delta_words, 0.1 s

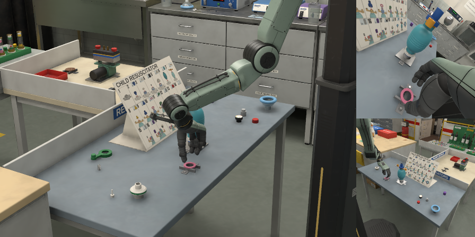R 24 931 1870, 0 100 0, 52 0 85, 54, tips 19 19 149, 31 92 150, 8 93 150, -13 48 80. Base. Camera 994, -1 39 92, 100 2 0

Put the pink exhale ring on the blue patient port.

R right 1 down 14 away 1 tipaway 0 close 1t500500500i500499500m500500500r500500500 B500500500
